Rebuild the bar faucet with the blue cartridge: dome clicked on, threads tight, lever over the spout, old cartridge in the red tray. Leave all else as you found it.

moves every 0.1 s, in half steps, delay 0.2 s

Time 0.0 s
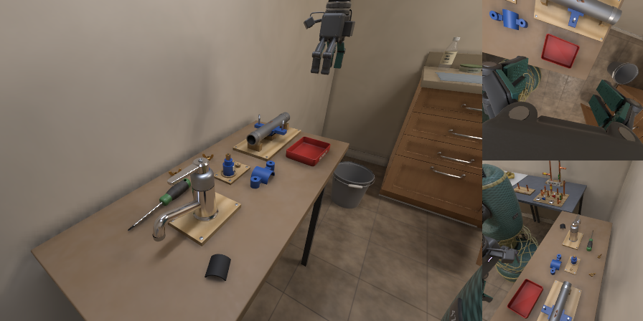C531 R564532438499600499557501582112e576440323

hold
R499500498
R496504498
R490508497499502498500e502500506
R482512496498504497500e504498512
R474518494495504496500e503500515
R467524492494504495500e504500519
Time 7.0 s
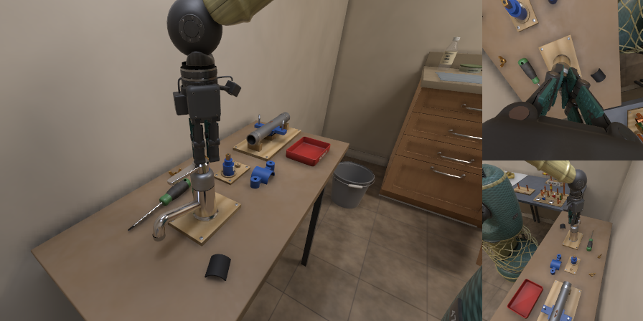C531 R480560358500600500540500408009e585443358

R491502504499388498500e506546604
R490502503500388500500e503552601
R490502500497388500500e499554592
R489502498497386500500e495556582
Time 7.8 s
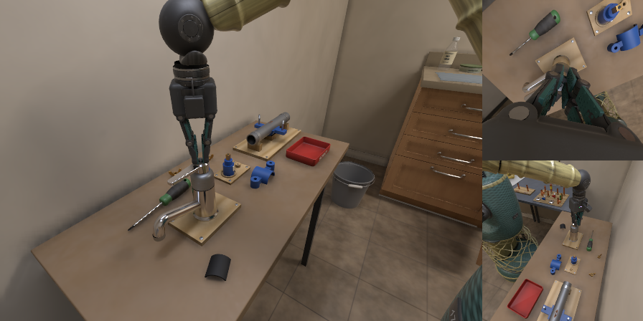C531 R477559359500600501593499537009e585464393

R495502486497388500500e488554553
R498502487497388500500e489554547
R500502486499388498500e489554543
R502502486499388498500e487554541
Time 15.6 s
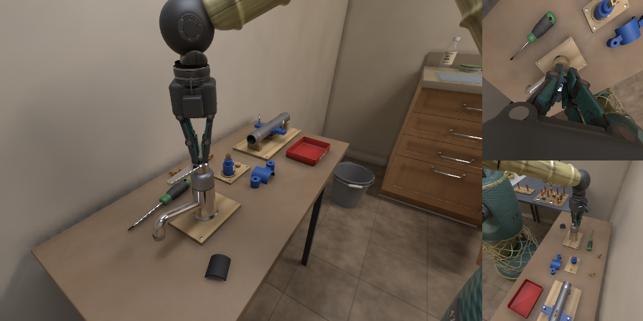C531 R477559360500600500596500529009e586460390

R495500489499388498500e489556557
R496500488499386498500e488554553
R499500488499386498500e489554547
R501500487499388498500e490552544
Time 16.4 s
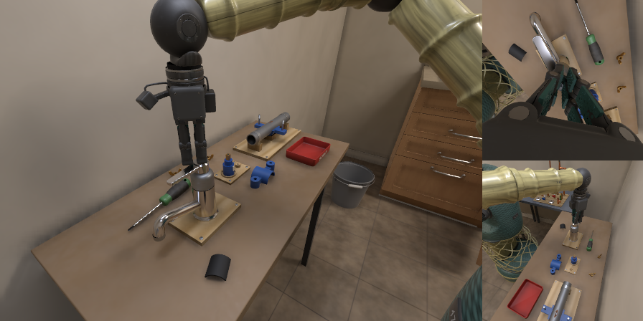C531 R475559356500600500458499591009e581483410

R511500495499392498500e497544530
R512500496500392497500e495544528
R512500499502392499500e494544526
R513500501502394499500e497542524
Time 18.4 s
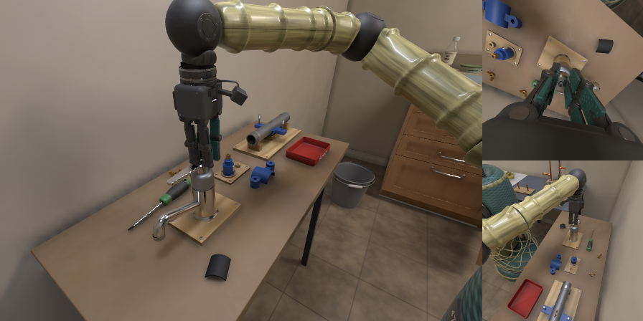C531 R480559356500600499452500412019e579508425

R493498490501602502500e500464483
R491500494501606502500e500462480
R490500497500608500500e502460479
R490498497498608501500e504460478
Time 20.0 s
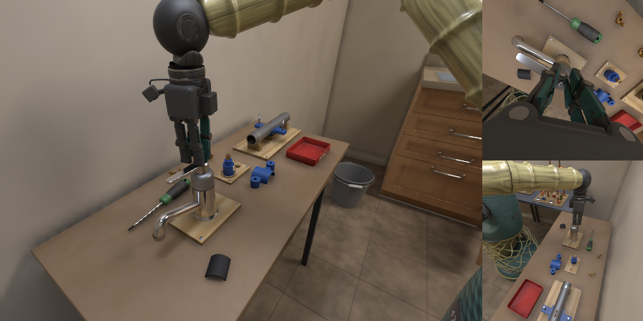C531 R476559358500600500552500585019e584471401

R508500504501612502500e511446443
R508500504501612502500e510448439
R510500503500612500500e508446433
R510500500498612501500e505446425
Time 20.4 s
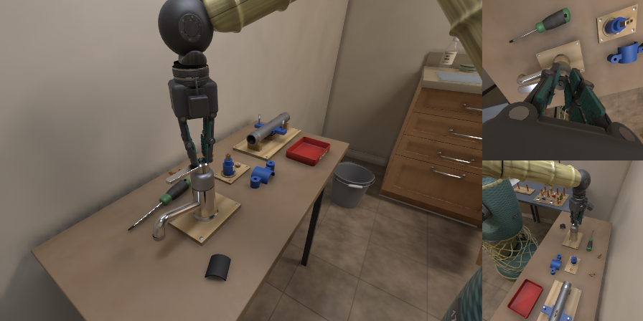C531 R477559359500600500599500517019e586460389

R509500496501612502500e502448417
R510500493501612502500e499452410
R507500493501612502500e495456403
R506500491500608500500e491462401
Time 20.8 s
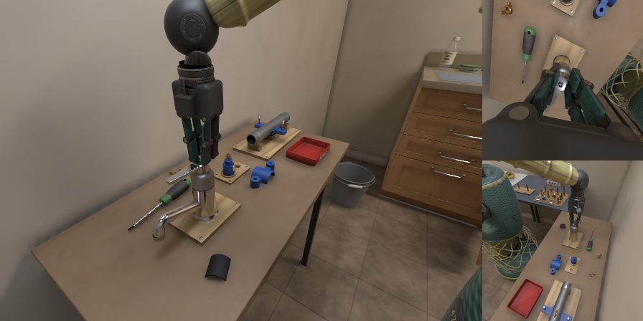C531 R480559359500600500570500428019e587448371

R503500493500572500500e493476431
R500500497501528502500
hold
R500500500
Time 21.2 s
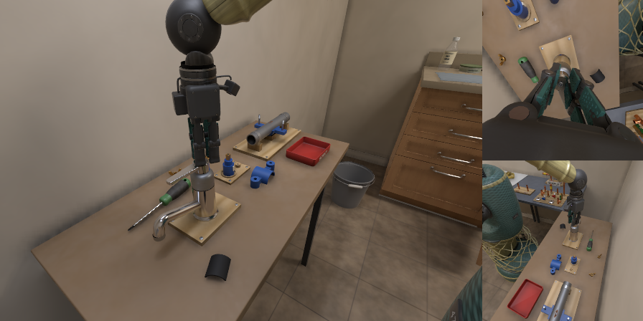C531 R480560357500600500533500406019e586443357

hold
R499500498500500500481
hold
hold
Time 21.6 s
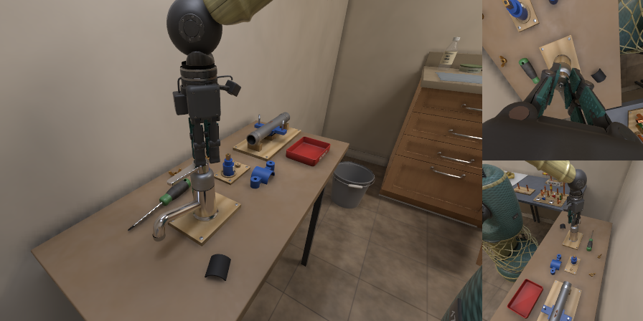C531 R480560358500600500533500406010e586443357

hold
hold
R497500502500470500500
R495500506500422497500e506526574
R493500507499394498500e506540601
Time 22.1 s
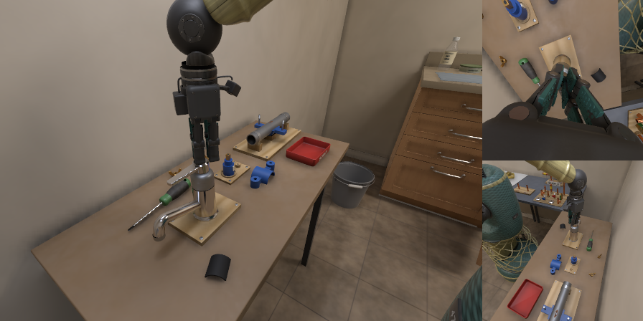C531 R480560358500600500536500407009e586443359

R492500506499388498500e507546603
R491500504500386500500e503552596
R491502501499386498500e500556589
R489502498497386500500e497556581
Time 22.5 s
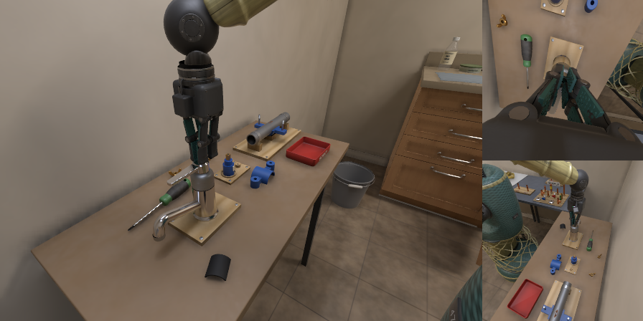C531 R479559359501600501591500458009e587453379

R489502495497386500500e494558573
R491502494499386498500e492558567
R494502492499386498500e490556561
R495502489499386498500e488556555
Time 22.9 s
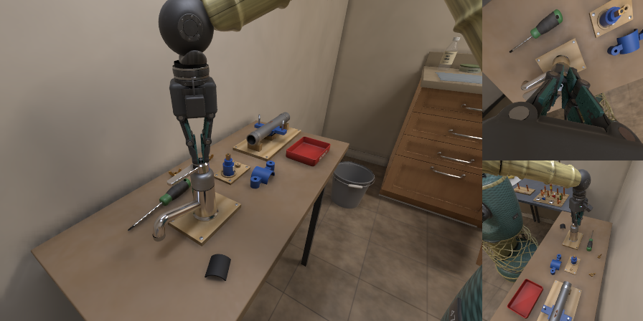C531 R476559359500600500586500552009e585465395

R497502490499388498500e489556550
R499502488499388498500e489554547
R502502489499386498500e489552543
R505502489499386498500e491550539
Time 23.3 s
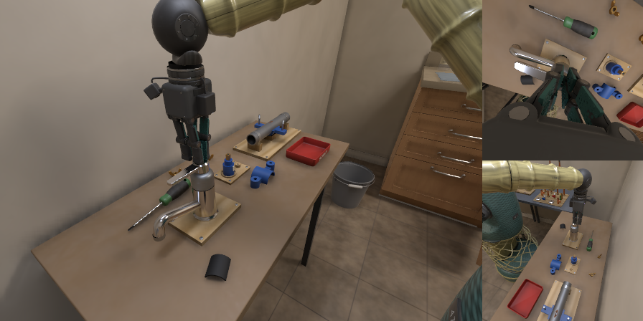C531 R475559358500600501528499596009e582476405

R507500490499386498500e491550536
R509500491499388498500e492550533
R510500493500390497500e492546530
R511500495500392497500e493544527
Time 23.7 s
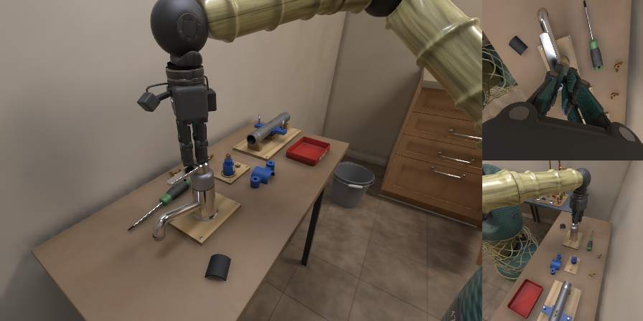C531 R475559355499600500436500577009e580486413

R512500496500392497500e494544526
R512500499500392497500e497542524
R513500501500392497500e497542524
R512500503502392499500e499540523
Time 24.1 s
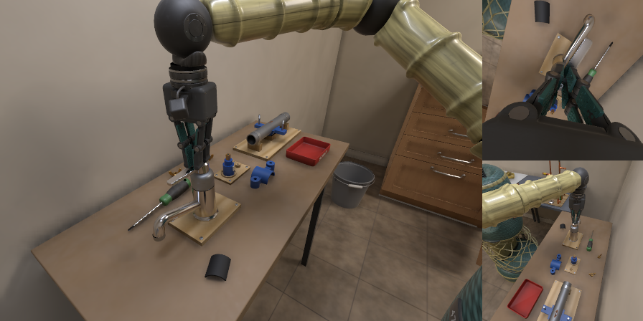C531 R477559354500600500401500516009e579496418

R511500505502394499500e500538520
R509500506500396497500e498538518
R507500507500398497500e497536517
R506500508502404499500e496534515
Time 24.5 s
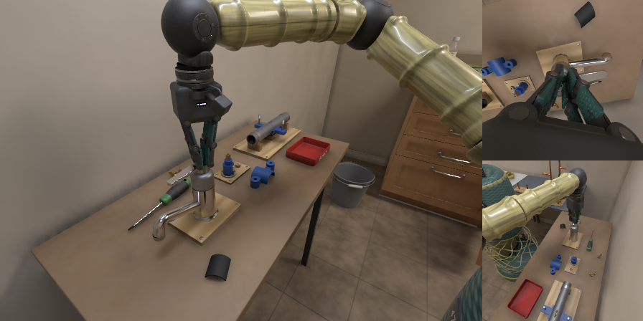C531 R480559355500600500427500432009e579504423

R503500505502438499500
R501500502502476499500
hold
hold
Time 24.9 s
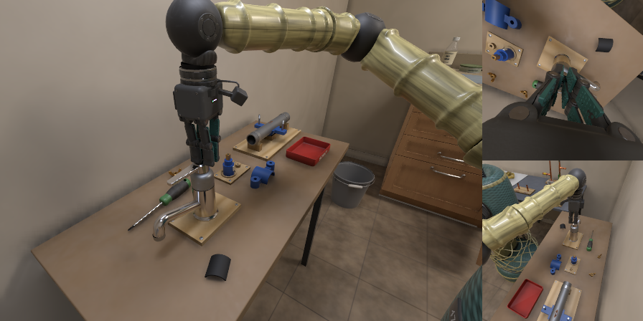C531 R481559356500600500466500406009e579509425

R500500500500500500510
hold
hold
hold
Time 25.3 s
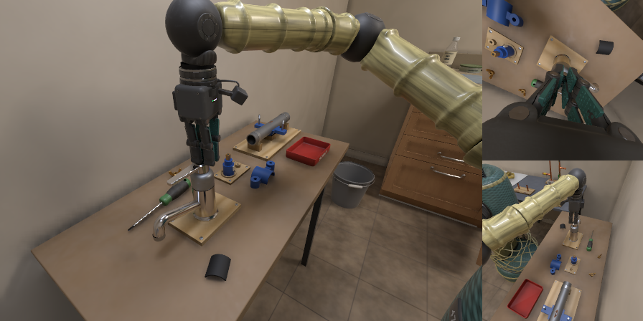C531 R481559356500600500467500406019e579509425

R499500498500506500500
R498500497500540500500
R497500492500580500500e501474487
R496498491500598500500e500470486
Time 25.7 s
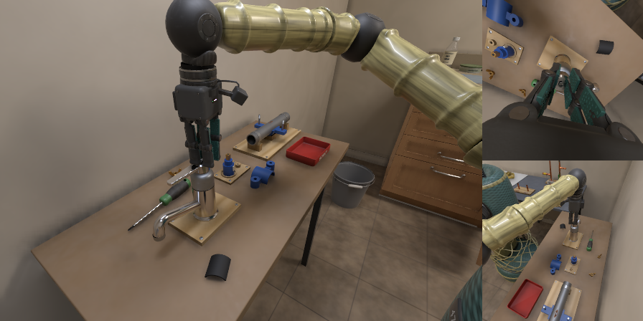C531 R481559356500600500461500408019e579507424

R493500493498602501500e503464483
R490500497500604503500e503462480
R490500497500606500500e502462479
R490500497500606500500e499462478
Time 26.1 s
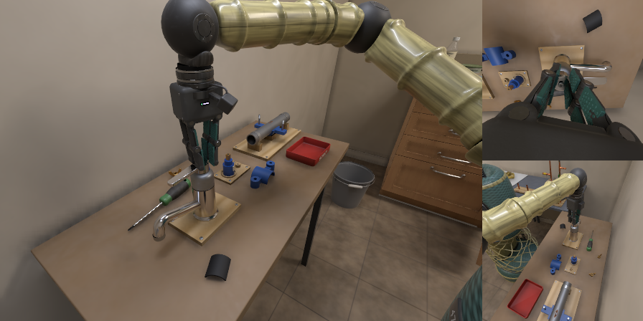C531 R479559355500600500409500458019e579500421

R489500498500608503500e502462479
R491500501500608503500e505460477
R492498506498606501500e507458475
R492500506500608500500e506458474
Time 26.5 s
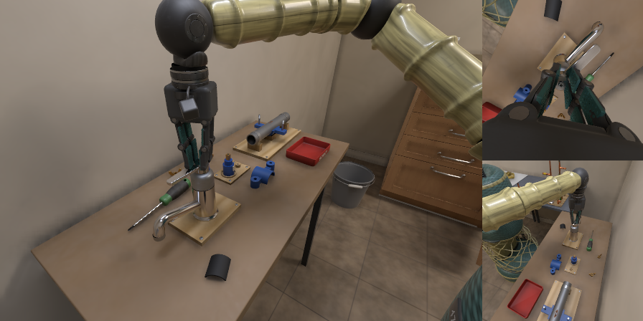C531 R477559354500600500407500538019e580491416

R493500507500610500500e506458471
R496500508500612503500e511456470
R499500508500612503500e512454469
R500500510500612500500e510452466
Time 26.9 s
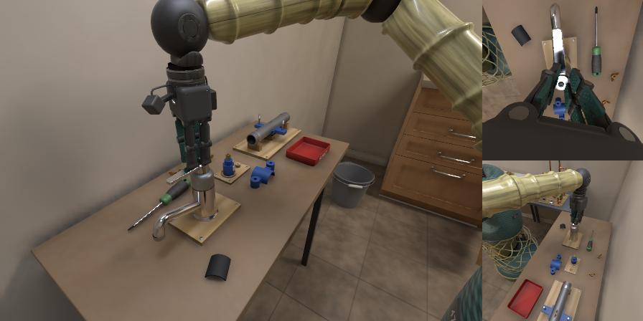C531 R475559356500600500465500594019e581482410

R500500510500614500500e509452461
R504500509501614502500e513450459
R506500508501612502500e513448453
R507500507498612501500e513448449
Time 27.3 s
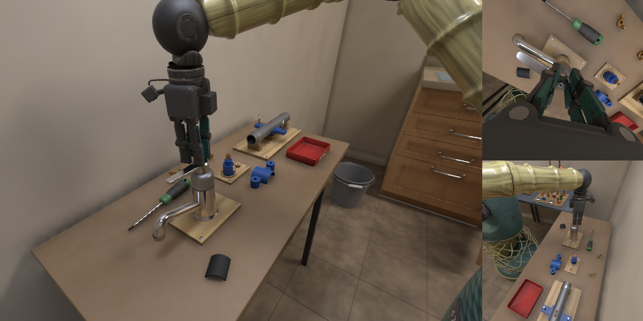C531 R475559358500600500549500587019e584471401

R510500503498612501500e512448445
R510500503501612502500e509446437
R510500500500614500500e506446429
R510500497500614500500e504446423
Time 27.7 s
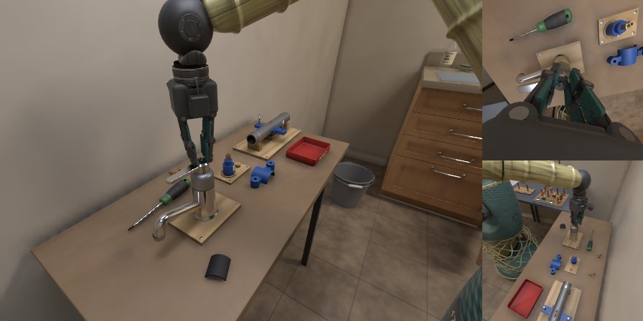C531 R478559360500600500600500510019e586459389

R509500496501612502500e501448416
R507500493501612502500e498450408
R506500491501612502500e495456403
R504500492500598500500e493464411
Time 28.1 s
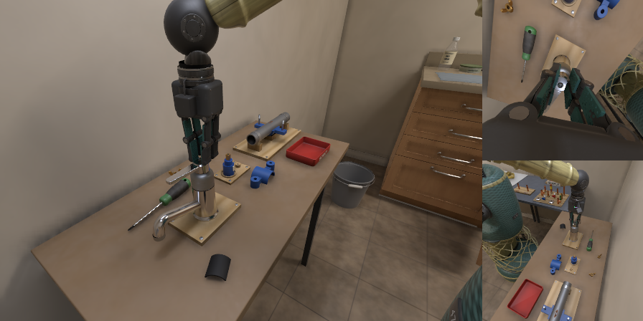C531 R479559359500600500579500439019e587448371

R504500495500556500500e494482447
hold
hold
hold
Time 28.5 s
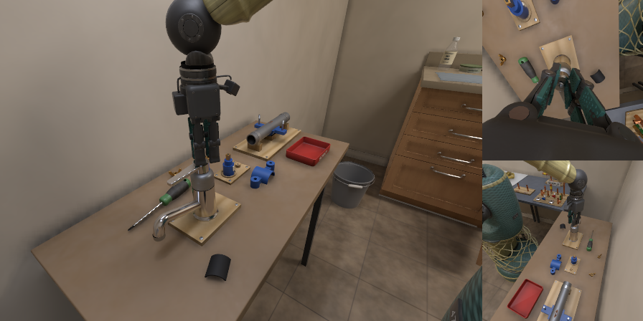C531 R480559357500600500533500406019e586443359

R500500500500500500481
hold
hold
hold
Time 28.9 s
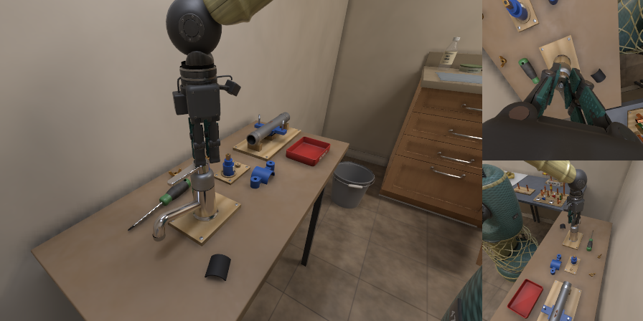C531 R480559358500600500533500406012e586443359

R498500501500496500500
R497500502500460500500
R495500506502416499500e506528574
R493500507500392500500e507542599
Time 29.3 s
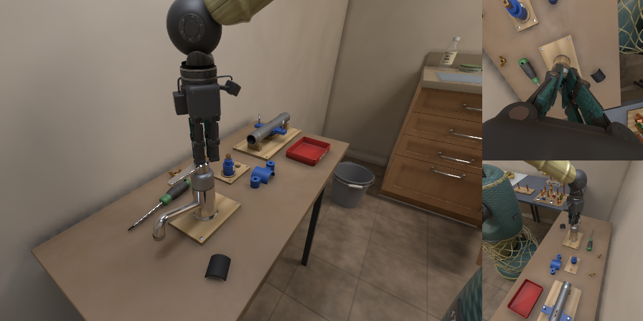C531 R480559358500600500544500410010e586444362

R492500506499386498500e503550601
R490500503500386500500e499554592
R490500500499386498500e496556584
R490500497499386498500e493558576
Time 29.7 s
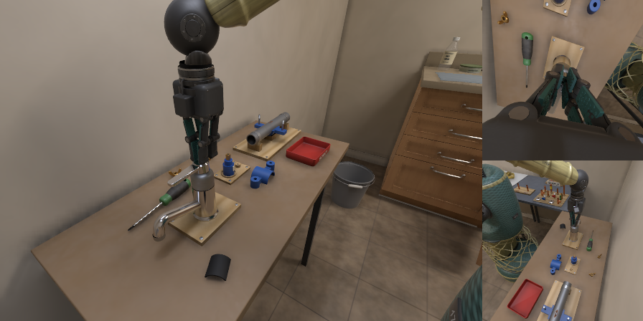C531 R479559359500600501593500463010e587454382

R491500494499384498500e491558570
R493502493499384498500e489558564
R493502490499386498500e487556558
R496502488499386498500e487556551
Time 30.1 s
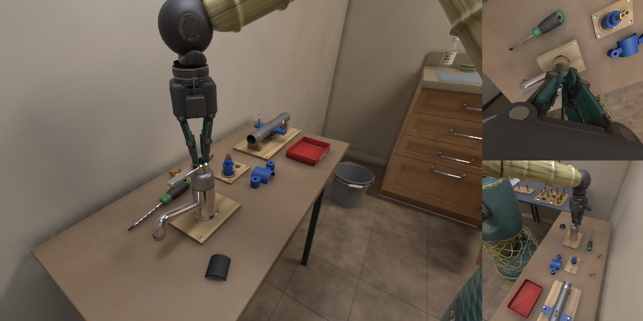C531 R476559359500600501588500547010e585466397

R499502488499386498500e487554547
R501500487499386498500e489554543
R503500488500386497500e488552538
R506500488500388497500e488550535
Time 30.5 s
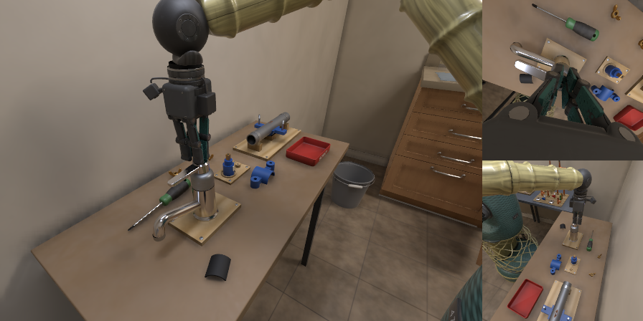C531 R475559358499600500522500598010e582478407

R507500490500390497500e490546531
R509500491500390497500e491544529
R510500493500390497500e494544529
R512500496500392497500e495542528
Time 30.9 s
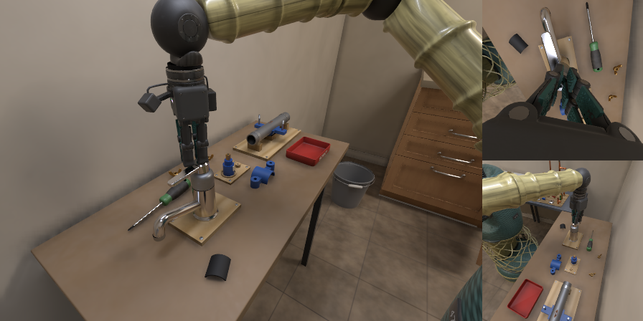C531 R475559355499600500442499581010e580488413

R513500498500392497500e496542525
R513500501500390497500e497542524
R512500503500390497500e496542522
R511500505500392497500e498540521
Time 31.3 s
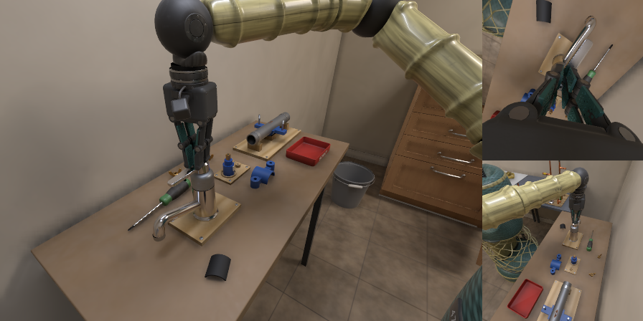C531 R478559354499600500400499501010e579497419

R510500507502394499500e498538518
R509500509502396499500e498536518
R507500510502398499500e497536517
R504500509502404499500e497532512
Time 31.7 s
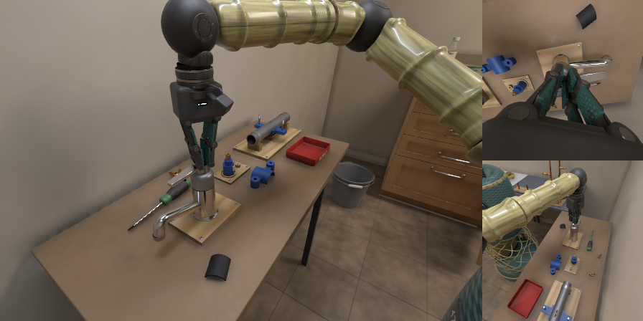C531 R480559355500600499423499436010e579506424

R502500506502440499500e497518507
hold
hold
hold
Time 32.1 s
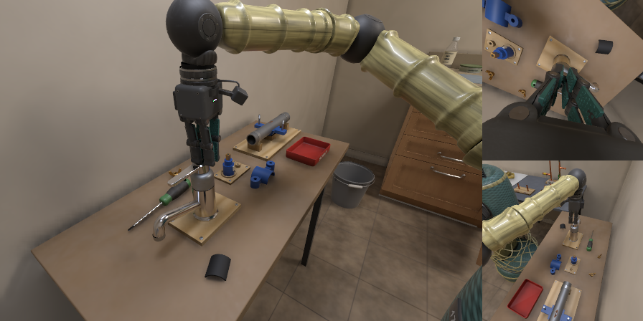C531 R481559356500600499468499405010e578510426

R500500500500500500510
R500500500500500500509
hold
hold
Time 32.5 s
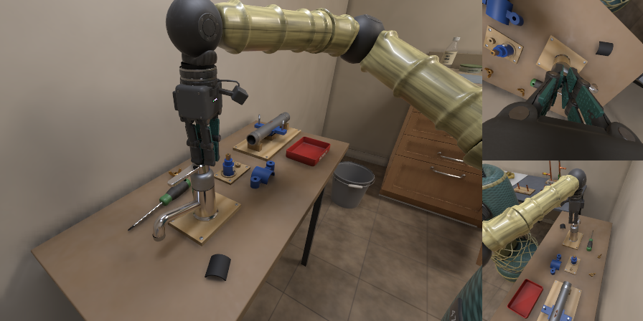C531 R481559356500600499469499405019e579510426

R498500497502522499500
R495500493500564500500e500478490
R496498491501594502500e502470486
R494500492501602502500e503464483
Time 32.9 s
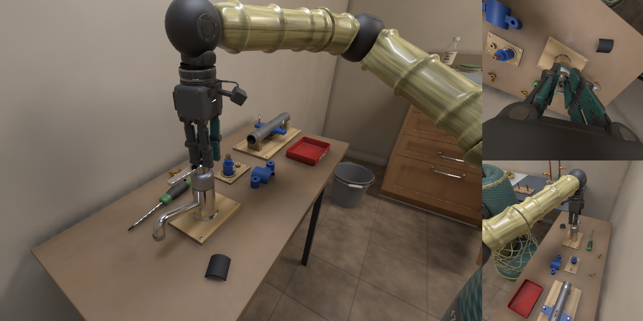C531 R480559356500600500440500420019e578508424

R493500493498604501500e502464482
R490500497498606501500e502464482
R490500497498606501500e500462480
R490498500500608500500e502460479
